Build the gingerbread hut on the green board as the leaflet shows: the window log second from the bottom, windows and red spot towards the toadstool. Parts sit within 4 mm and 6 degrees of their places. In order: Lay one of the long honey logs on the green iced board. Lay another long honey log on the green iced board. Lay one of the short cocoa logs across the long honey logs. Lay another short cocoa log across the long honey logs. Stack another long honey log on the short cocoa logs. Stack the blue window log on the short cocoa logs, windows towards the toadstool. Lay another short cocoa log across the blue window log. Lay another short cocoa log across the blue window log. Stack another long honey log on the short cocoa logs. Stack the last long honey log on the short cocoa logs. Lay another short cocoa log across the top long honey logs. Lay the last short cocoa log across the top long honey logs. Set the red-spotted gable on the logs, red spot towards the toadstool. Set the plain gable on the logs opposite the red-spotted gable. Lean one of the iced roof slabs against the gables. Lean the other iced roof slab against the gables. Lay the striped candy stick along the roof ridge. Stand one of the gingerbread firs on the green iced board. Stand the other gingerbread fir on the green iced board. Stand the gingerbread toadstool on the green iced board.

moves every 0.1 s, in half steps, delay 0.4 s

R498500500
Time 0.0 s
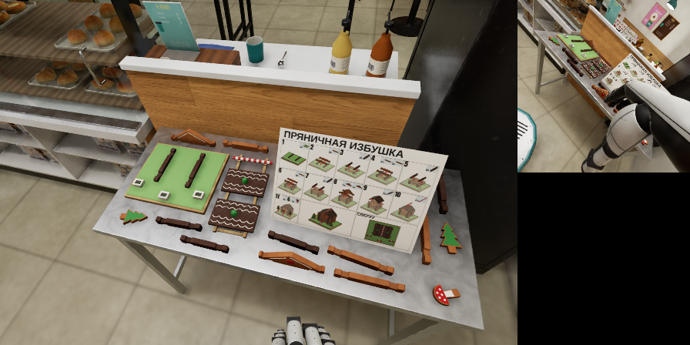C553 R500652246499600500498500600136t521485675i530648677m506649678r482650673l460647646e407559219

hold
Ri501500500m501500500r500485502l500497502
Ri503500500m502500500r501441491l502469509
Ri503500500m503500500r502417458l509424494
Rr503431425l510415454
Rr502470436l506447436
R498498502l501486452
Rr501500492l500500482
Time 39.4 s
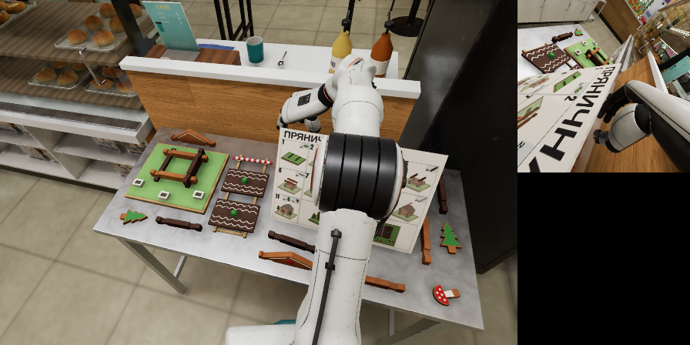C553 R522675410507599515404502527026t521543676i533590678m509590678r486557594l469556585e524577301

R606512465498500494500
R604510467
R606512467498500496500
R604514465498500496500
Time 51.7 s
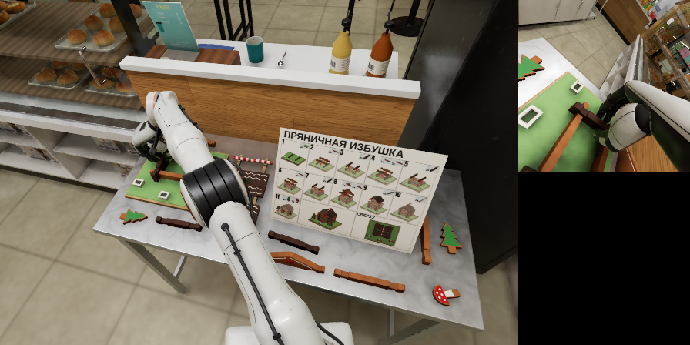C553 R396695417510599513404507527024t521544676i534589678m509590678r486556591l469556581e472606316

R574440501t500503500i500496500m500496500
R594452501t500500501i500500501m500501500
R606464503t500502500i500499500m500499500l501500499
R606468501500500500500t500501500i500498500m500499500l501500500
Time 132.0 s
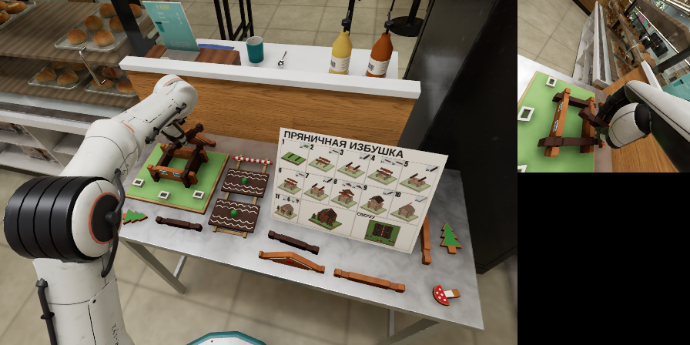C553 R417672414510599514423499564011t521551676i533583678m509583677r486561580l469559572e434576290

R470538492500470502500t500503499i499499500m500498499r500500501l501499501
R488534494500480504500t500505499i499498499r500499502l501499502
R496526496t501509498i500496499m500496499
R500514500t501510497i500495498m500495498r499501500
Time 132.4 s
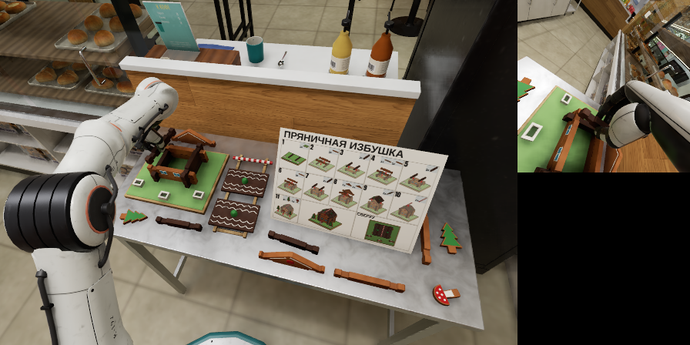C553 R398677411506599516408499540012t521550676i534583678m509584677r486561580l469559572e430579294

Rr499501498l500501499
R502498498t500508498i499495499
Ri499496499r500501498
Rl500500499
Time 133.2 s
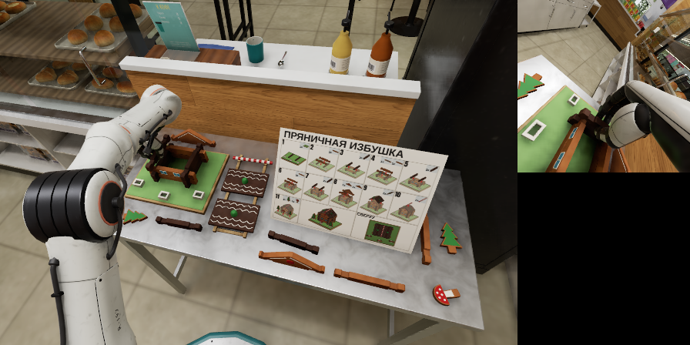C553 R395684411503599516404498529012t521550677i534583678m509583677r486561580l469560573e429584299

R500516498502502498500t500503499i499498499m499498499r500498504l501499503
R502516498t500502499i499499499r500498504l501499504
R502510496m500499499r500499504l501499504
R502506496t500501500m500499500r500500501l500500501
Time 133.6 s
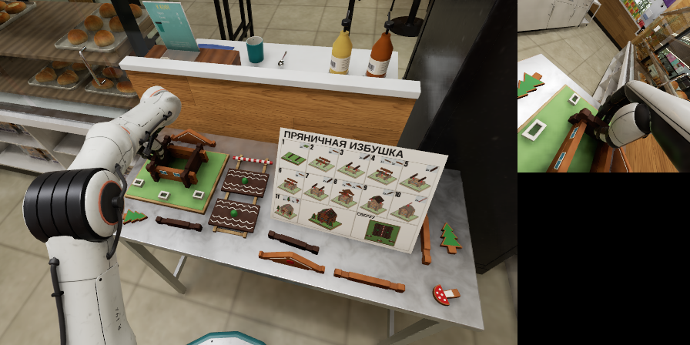C553 R395685411504599516405499530012t521550677i534583678m509584677r486561580l469559573e429584299

Rt500501500i501500500m501500500r500501497l500501498
Rt500499500i501501500m500501500r500501497
Rt500498500i500502500m500502500
Rt500498500i500502500m500503500l500500499
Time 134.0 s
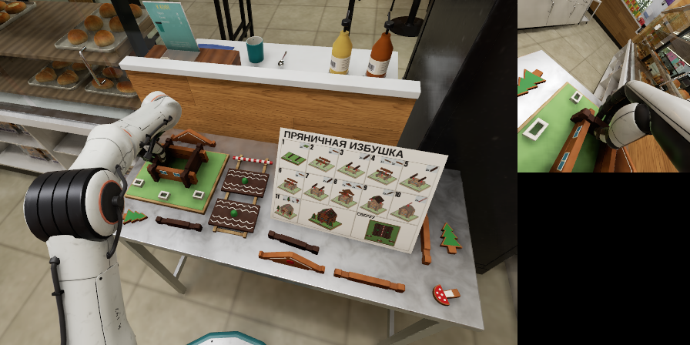C553 R395689411504599516405499531013t521549677i533583678m509584677r486559585l469557577e428585300

Rt500497500i500503500m500503500
Rt500496500i500505500m500504500r500499503l501498503
Rl501498505
Rr500496506l500500505
Rr500497505l500500504
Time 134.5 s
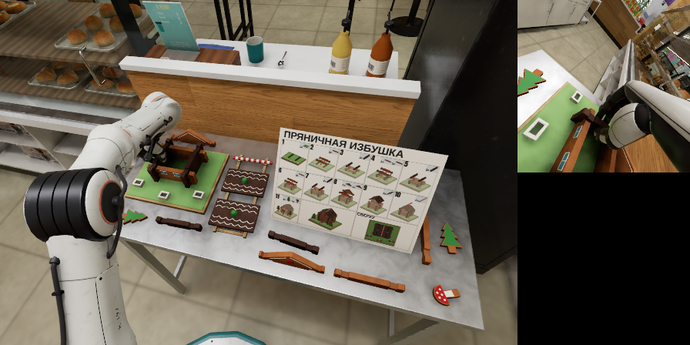C553 R395689411504599517405499531017t521547677i534585678m509586678r486560582l469558575e428585300

Rr500498505
Rl501500502
Rr500501502l501500502
Rr500501502
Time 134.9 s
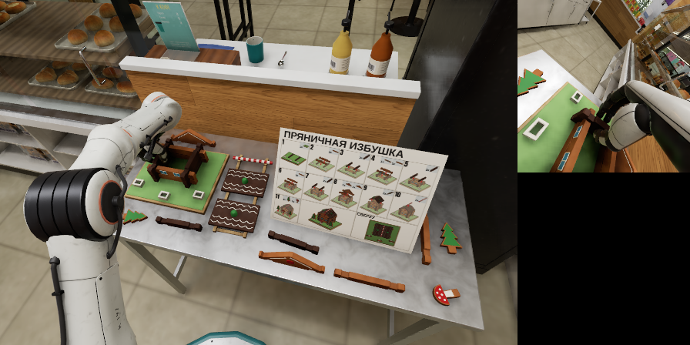C553 R395689411504599517405499531025t521543677i534590678m509590678r486558586l469557579e429585300

Rr500501502l500499502
R500488498l500499501
R500468498l501499501
R512448492
R530438480500504500500
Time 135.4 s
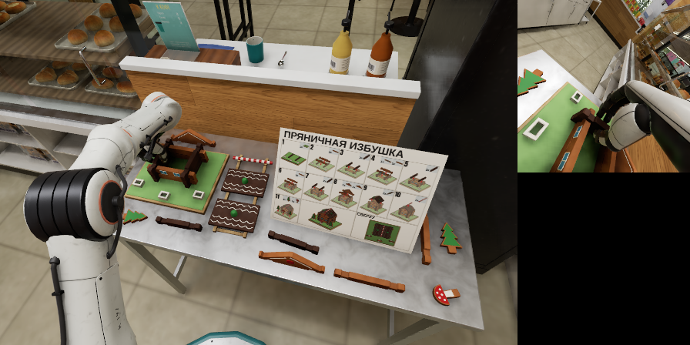C553 R395689411504599517405499531025t521543677i534590678m509590678r486556592l470557583e429585300

R552444465498510502500
R571460449498516502500
R587480443498520502500
R589494441496522502500
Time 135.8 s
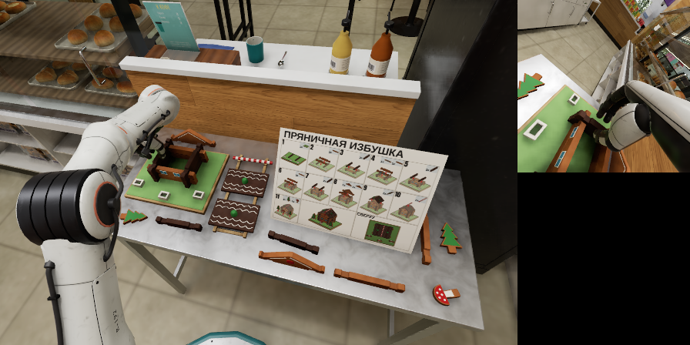C553 R396681410504598517405499531025t521543677i534590678m509590678r486557593l470556584e429583297

R589504441496524502500
R589508439496524502500
R589508439496524502500
R591510439496524502500
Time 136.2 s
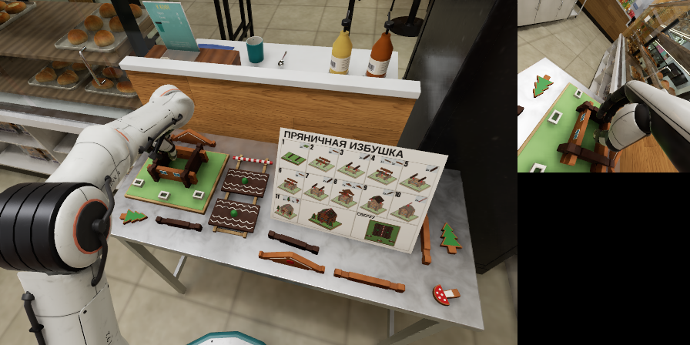C553 R412674400505599516410497543025t521543677i534590678m509590678r486557593l470556584e434573285

R593510439496524500500
R591510439496524500500
R589510439496524500500
R591510439496524500500
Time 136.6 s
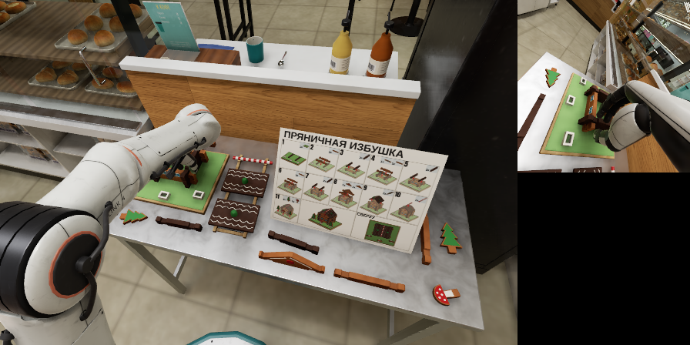C553 R432676387505599514419496559025t521543677i534590678m509590678r486557593l470556584e438567274

R589508441496522502500
R591510439496524502500
R589510441496524500500
R589510441496524500500
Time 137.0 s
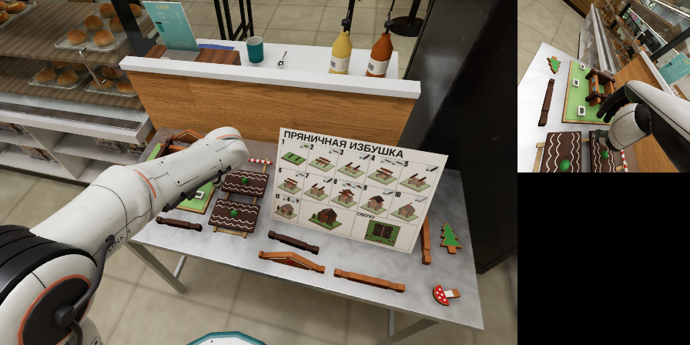C553 R451678374505599512431495573025t521543677i534590678m509590678r486557593l470556584e441563264

R591510439496524502500
R591510439496524502500
R591510441496524500500
R591510441496524500500
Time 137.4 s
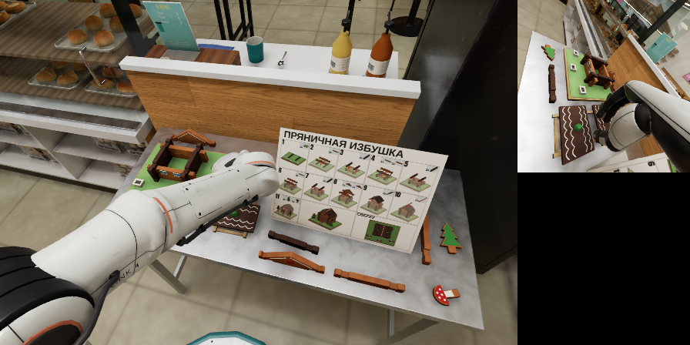C553 R471680361505599509445495584025t521543677i534590678m509590678r486557593l470556584e444561257

R591510441496524500500
R591510439496524500500
R589510441496524500500
R591510439496524500500
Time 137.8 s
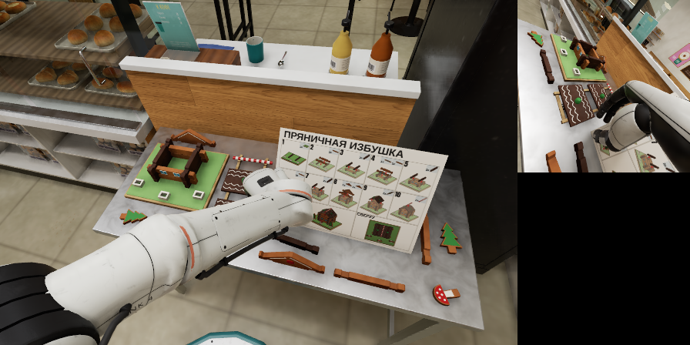C553 R491682348504600507462495592025t521543677i534590678m509590678r486557593l470556584e447561253

R591510441496524502500
R591510441496524502500
R591510441496524500500
R591508439496524500500
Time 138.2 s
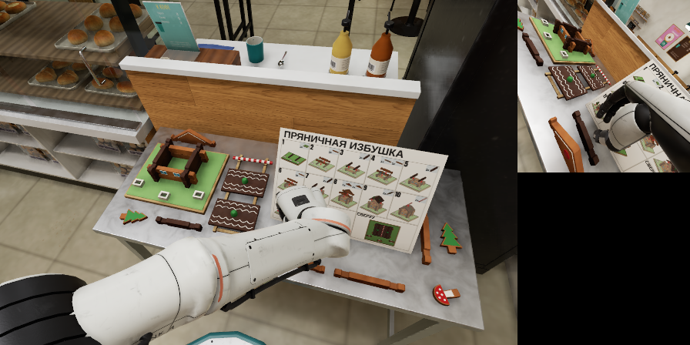C553 R510684335503600505479495598025t521543677i534590678m509590678r486557593l470556584e451561251

R591510441496524500500
R591510441496526500500
R583514447496524500500
R573518451496524500500
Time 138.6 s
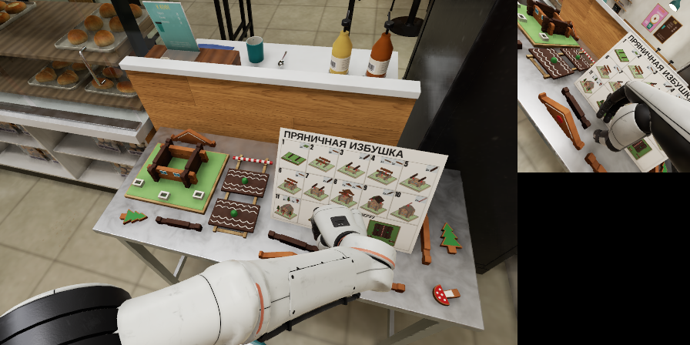C553 R530686322501600503497497600025t521543677i534590678m509590678r486557593l470556584e458563250

R555522463498522500500
R538526475498518500500
R520528486498510498500
R508526494498506498500
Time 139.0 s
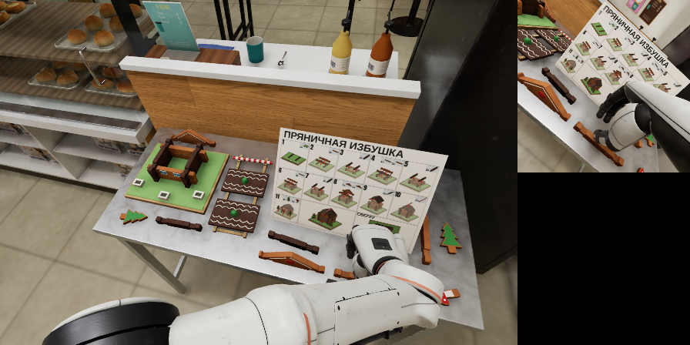C553 R549689310499600501515499599025t521543677i534590678m509590678r486557593l470556584e467566249

R500516500
hold
hold
R498498500
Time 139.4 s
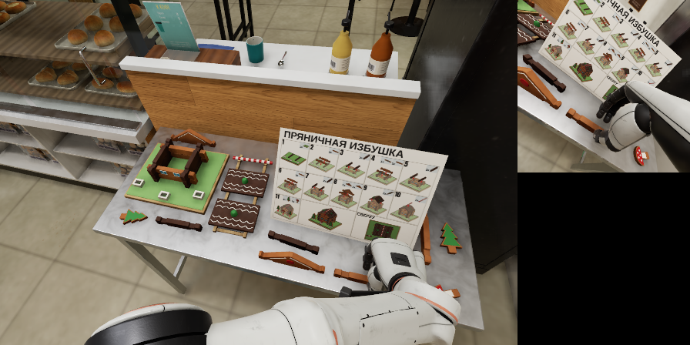C553 R556695305498600501526500596025t521543677i534590678m509590678r486557593l470556584e473569248

hold
hold
hold
R496500502
hold
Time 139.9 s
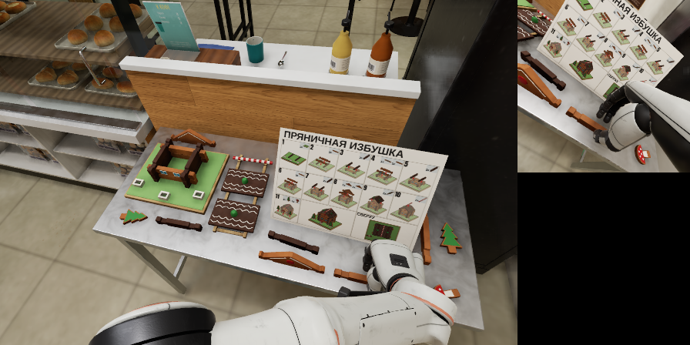C553 R556697305499600500527500596025t521543677i534590678m509590678r486557593l470556584e474570248

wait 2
R500504502
R500510502
R498522502502498500500
R498528500t500504499i500498500m500498500
R498526498t500506499i500495500m500496500
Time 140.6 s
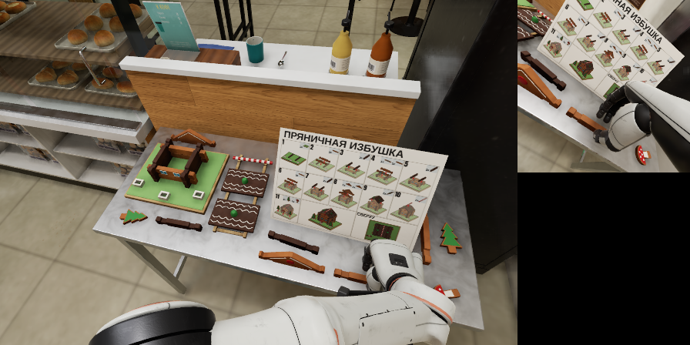C553 R556697305499600500527500596025t521543677i534590678m509590678r486557593l470556584e474570249

R498516500t500506500m500496500
R498508500i500495500m500496500
Rt501501500i500499500m500499500
Rt501506498i499496499m500497499r500501497l500500498
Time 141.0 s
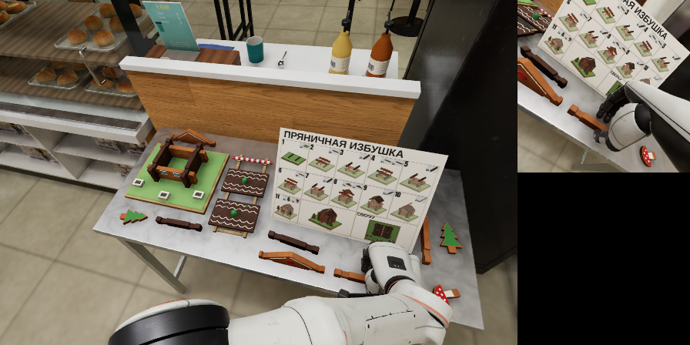C553 R556702305498600501526500597023t521545677i534589678m509589678r486557593l470556584e477572249

Rt501511496i499495498m499495498r500500496l500500496
R498494500t501512496i499494498m499494498r500500496l501501496
R496478500i499493498r500500496l501501496
R492458504r500500496l501501496
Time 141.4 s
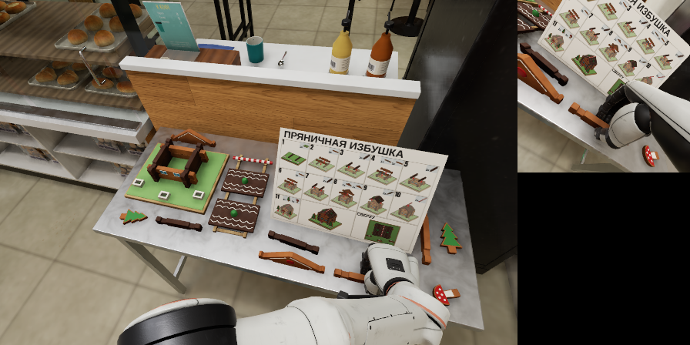C553 R556704305499600501526499597014t521549677i534585678m509585678r486557593l470556584e478573250

R474446518r500501496
R452442533i499494498r499501496l500501497
R433448545r499501496l500501497
R421456555
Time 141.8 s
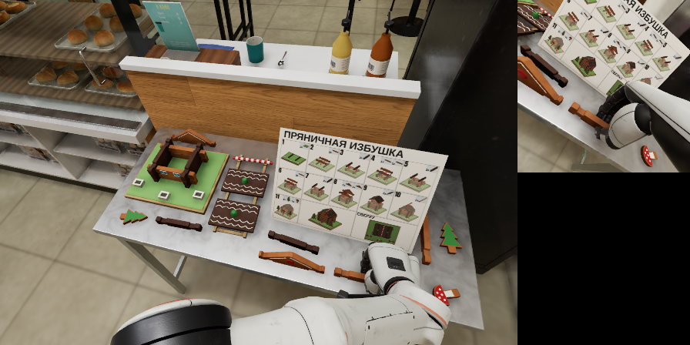C553 R556701305499600501526499597011t521551676i534584678m508584677r486557588l470557579e477572249

R413462561r500501497l500501497
R415466561
R415472561
R413476563r499502499l500501499
